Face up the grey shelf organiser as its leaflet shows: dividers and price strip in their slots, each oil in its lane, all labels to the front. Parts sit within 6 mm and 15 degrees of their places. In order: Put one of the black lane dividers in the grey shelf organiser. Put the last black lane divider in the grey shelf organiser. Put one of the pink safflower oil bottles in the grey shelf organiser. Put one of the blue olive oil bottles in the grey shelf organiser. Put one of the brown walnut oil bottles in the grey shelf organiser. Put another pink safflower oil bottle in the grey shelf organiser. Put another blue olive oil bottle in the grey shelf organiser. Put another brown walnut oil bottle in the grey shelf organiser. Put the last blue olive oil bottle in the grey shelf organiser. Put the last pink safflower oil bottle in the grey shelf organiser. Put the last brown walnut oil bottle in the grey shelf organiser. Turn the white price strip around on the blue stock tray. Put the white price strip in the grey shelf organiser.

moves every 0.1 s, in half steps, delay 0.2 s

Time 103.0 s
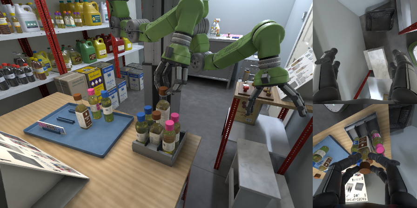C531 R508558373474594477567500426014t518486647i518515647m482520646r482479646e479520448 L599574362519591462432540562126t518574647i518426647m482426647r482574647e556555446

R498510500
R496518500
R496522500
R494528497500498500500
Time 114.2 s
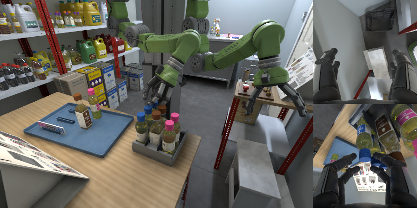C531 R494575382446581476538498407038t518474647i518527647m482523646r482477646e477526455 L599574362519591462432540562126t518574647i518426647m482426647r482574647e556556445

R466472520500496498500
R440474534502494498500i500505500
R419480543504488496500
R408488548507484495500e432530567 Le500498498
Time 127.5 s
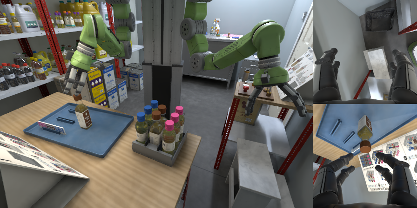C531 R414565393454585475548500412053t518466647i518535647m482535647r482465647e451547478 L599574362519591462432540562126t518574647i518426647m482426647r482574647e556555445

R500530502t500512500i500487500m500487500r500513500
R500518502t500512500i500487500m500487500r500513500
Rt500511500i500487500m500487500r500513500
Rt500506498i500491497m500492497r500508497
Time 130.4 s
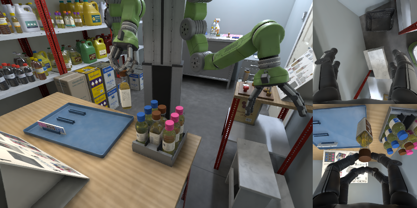C531 R469549399483584449595500469022t518481646i518520647m482505641r482495641e451543485 L599574362519591462432540562126t518574647i518426647m482426647r482574647e556555445

R590500504502460500500
R592498502500460500500
R595498498500462498500
R598500489500462498500e532506461 Le500498500
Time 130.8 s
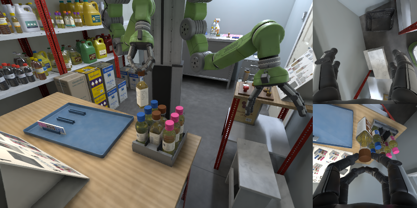C531 R488550399497585447600501497022t518481646i518520647m482505641r482495641e453543482 L599574362519591462432540562126t518574647i518426647m482426647r482574647e556555445

R595500474500462498500
R582502451500464498500
R562504430500466498500
R527508422498472498500
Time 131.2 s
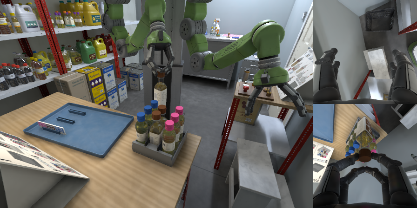C531 R508550393511585449597501523022t518481646i518520647m482505641r482495641e461543472 L599574362519591462432540562126t518574647i518426647m482426647r482574647e556555445

R498512425498480498500
R486516448498488498500
R487516470
R491510489
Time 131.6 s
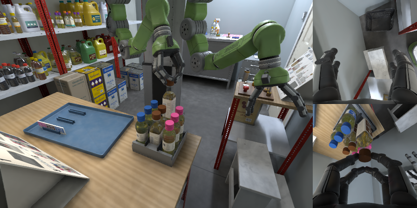C531 R512553378520585451593500538022t518481646i518520647m482505641r482495641e465543463 L599574362519591462432540562126t518574647i518426647m482426647r482574647e556555445

hold
hold
hold
R498504504e495494506 Le497488506
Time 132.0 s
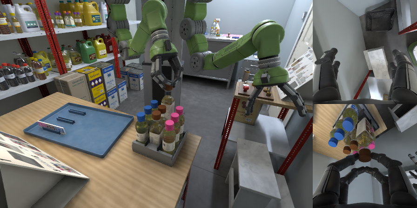C531 R511555377520585451592500538022t518481646i518520647m482505641r482495641e465544463 L599574362519591462432540562126t518574647i518426647m482426647r482574647e556555446

R496510504500498500500
R494516501
R494524499
R494528497
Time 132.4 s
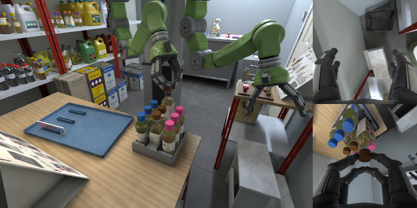C531 R511557377521585451592500539022t518481646i518520647m482505641r482495641e464544464 L599574362519591462432540562126t518574647i518426647m482426647r482574647e556553446

R494532495
R494536495
R496536500
R498534502
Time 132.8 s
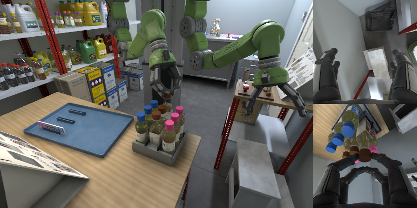C531 R510564375521585451592500539022t518481646i518520647m482505641r482495641e462546465 L599574362519591462432540562126t518574647i518426647m482426647r482574647e556553446

R500530504
R498524504
R498516504
hold
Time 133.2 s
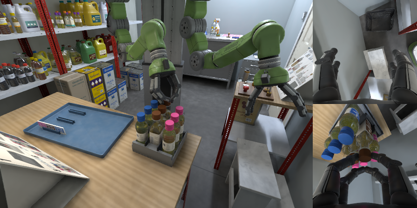C531 R510571375521585451592500539022t518481646i518520647m482505641r482495641e461548467 L599574362519591462432540562126t518574647i518426647m482426647r482574647e556553446

R500500502
hold
hold
Rt501519492i499472488m500486493r500514493
R498498504t500507498i500490497m500495498r500505498
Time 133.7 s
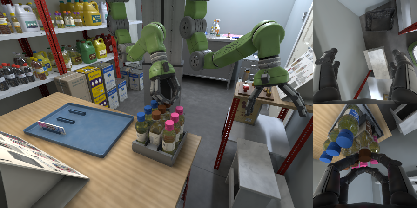C531 R510572375521585451592500539022t518481646i518520647m482505641r482495641e461548468 L599574362519591462432540562126t518574647i518426647m482426647r482574647e556553446

Rt500499500i500501500m500501500r500499500
Ri500501500
Rt500498500i500501500m500501500r500499500
Rt500498500i500501500m500502500r500498500
Rt500495500i500505500m500508501r500492501
Rt500493500i500506500m500515503r500486503
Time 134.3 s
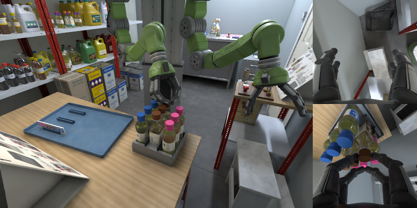C531 R510572375521585451592500539028t518478647i518522647m482507642r482492642e461548468 L599574362519591462432540562126t518574647i518426647m482426647r482574647e556553446

Rt500495500i500504500m500515504r500485504
Rt500499500i500501499m500512503r500489503
Rr500493502
Ri500498500m500501501r500498501
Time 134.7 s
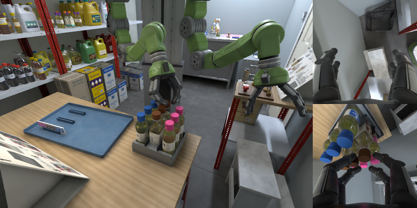C531 R510572375521585451592500539039t518472647i518527647m482521646r482479645e461548468 L599574362519591462432540562126t518574647i518426647m482426647r482574647e556553446

R496490502t500505500i500495500m500497500r500502501
R492474503t500505500m500496500
R471460505500498500500t500505500i500496500r500503500
R443454508502496502500t500506498i500491497m500491497r500509497
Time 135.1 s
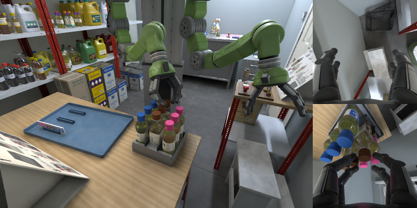C531 R509570375521585451592500539033t518475647i518524647m482523646r482477647e461548467 L599574362519591462432540562126t518574647i518426647m482426647r482574647e556553446

R417460509503492506500t500512496i500481494m500482494r500519494
R398476511505488509500t500500501i500500501m500501501r500499501
R388490512507486509500t500496502
R386494511507484511500i500510503
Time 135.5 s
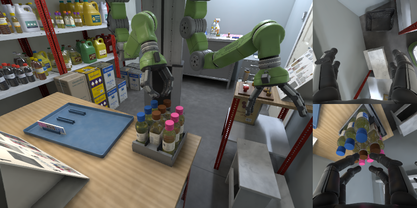C531 R497562376521586453590502543010t518485644i518511643m482511643r482489643e457546469 L599574362519591462432540562126t518574647i518426647m482426647r482574647e556553446

R388498510509482511500r500495501
R388500510509482511500
R388502512509480513500
R388506512509478513500
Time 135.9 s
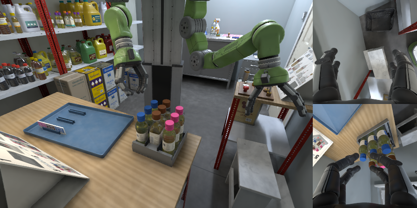C531 R470562379520590461583506555025t518479647i518521647m482520647r482479647e453544470 L599574362519591462432540562126t518574647i518426647m482426647r482574647e556553446

R388510512511478513500
R388514512511478513500e477494475
R388518510509478511500e473496473
R390524510509478511500e471496473
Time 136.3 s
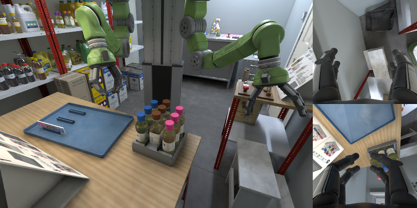C531 R450563381518593469574508567026t518479647i518521647m482521647r482479647e449542466 L599574362519591462432540562126t518574647i518426647m482426647r482574647e556553446

R392528510511478511500e469494472
R394532512511478511500e467496472
R396534511509478509500e465492474
R396536511509478509500e461496471
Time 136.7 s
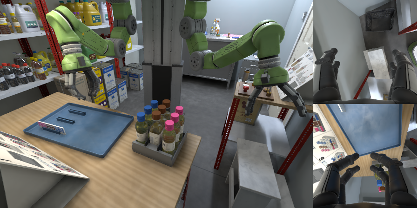C531 R427569383516596479561507579026t518479647i518521647m482521647r482479647e442541460 L599574362519591462432540562126t518574647i518426647m482426647r482574647e556554446

R398538511509480509500
R398544511509480507500
R402550509507482507500
R404556509505484507500
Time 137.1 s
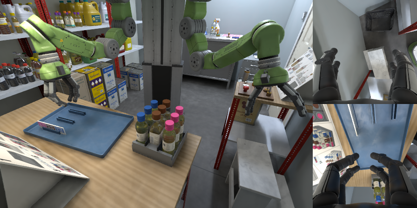C531 R406577385514598488547504588026t518479647i518521647m482521647r482479647e433540454 L599574362519591462432540562126t518574647i518426647m482426647r482574647e556554446

R418560509505486507500
R437564507504488504500
R461558504502494504500
R482544502502498504500
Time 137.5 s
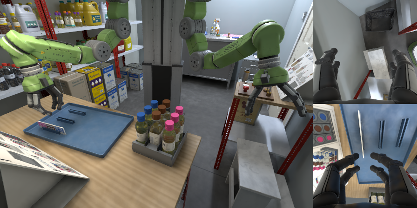C531 R387589387513599495536500593026t518479647i518521647m482521647r482479647e425542449 L599574362519591462432540562126t518574647i518426647m482426647r482574647e556554446

R494526501
R500510502
R502500502498500502500
hold
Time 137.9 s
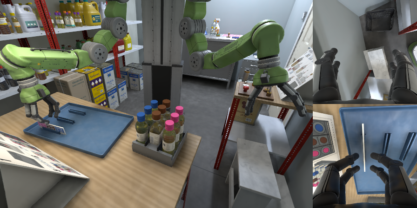C531 R383598387512599496534499594026t518479647i518521647m482521647r482479647e424544449 L599574362519591462432540562126t518574647i518426647m482426647r482574647e556554446

hold
R500500500
R500502500t500504500i500497500m500496500r500504500
R502510500t500505500i500495500m500495500r500506500
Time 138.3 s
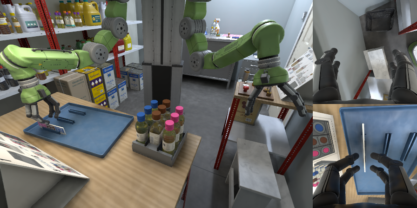C531 R383598387511599495534500594026t518479647i518521647m482521647r482479647e424544449 L599574362519591462432540562126t518574647i518426647m482426647r482574647e556554446

R502520500t500506500i500495500m500495500
R502530500t500505500i500495500m500494500r500506500
R502534500t500505500i500495500m500495500r500506500
R502530500t500505500i500495500m500494500r500506500
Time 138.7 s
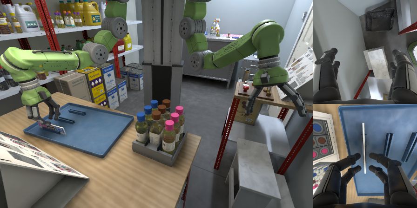C531 R383601386512599496534500594016t518485647i518517647m482516647r482484647e424545449 L599574362519591462432540562126t518574647i518426647m482426647r482574647e556554446

R502522502t500505500i500495500m500494500r500506500
R500510502t500505500i500495500m500494500r500506500
R500502502t500505500i500495500m500494500r500506500
Rt500500499i500495500m500499500r500501500
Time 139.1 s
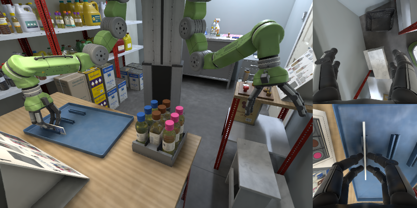C531 R383607386512599496534500594004t518491647i518511647m482510647r482491647e424546449 L599574362519591462432540562126t518574647i518426647m482426647r482574647e556554446

Rt500506497i500492496m500490495r500510495
Rt500515492i500480489m500477488r500522488
Rt500523487i500471481m500468479r500532479
Rt500523486i500469480m500466478r500534478
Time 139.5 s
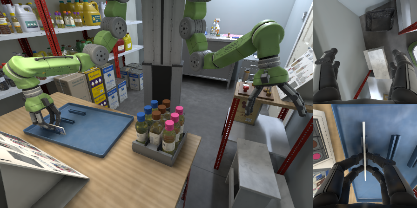C531 R383607386511599496534500594000t518492647i518508647m482508647r482492647e424546449 L599574362519591462432540562126t518574647i518426647m482426647r482574647e556554446

Rt500522487r500533478
Rm500467479
hold
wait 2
R502498502
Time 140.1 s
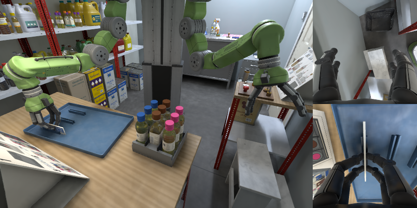C531 R383607386511599495534500594000t518494646i518507646m482507646r482494646e424546449 L599574362519591462432540562126t518574647i518426647m482426647r482574647e556554446

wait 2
R502496502
R502482502
R502468502500502500500
R500470502500512500500
R500480500500526500500
R500488500500534500500
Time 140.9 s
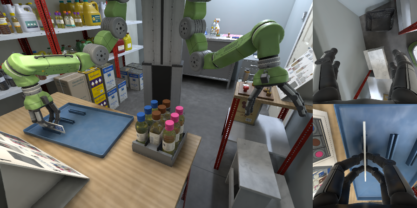C531 R383603386511599495536501593000t518494646i518507646m482507646r482494646e425545450 L599574362519591462432540562126t518574647i518426647m482426647r482574647e556554446

R500492500500536500500
R500494500500538500500
R498492500500540500500
R498494500500540498500
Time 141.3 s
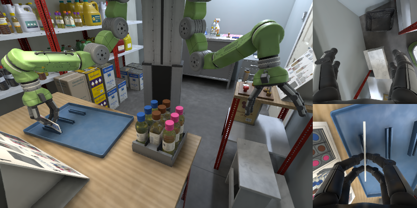C531 R383601386510599493557501582000t518494646i518507646m482507646r482494646e426545451 L599574362519591462432540562126t518574647i518426647m482426647r482574647e556554446

R498496500500540498500
R498494500500540500500
R500494500500538500500
R500494502500538500500
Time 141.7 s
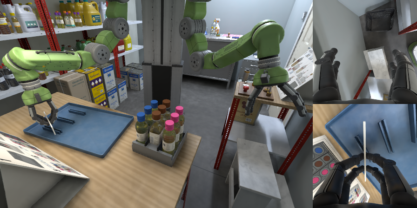C531 R383600385508599490578500562000t518494646i518507646m482507646r482494646e426545451 L599574362519591462432540562126t518574647i518426647m482426647r482574647e556554446

R500496502500540500500
R498494500500540500500
R498494500500538500500
R498496502500538500500
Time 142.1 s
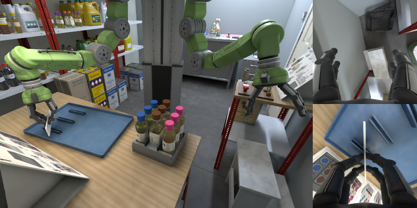C531 R382599385505599488593500537000t518494646i518507646m482507646r482494646e427545452 L599574362519591462432540562126t518574647i518426647m482426647r482574647e556554446

R498496502500540500500
R498494502500540500500
R498494502500540500500
R498496502500538500500
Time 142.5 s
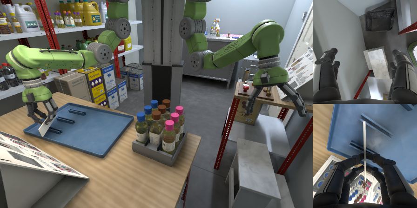C531 R381598385501599488600500509000t518494646i518507646m482507646r482494646e428545453 L599574362519591462432540562126t518574647i518426647m482426647r482574647e556554446

R498494502500538500500
R498494502500540500500
R498494502500540500500
R498496504500538500500
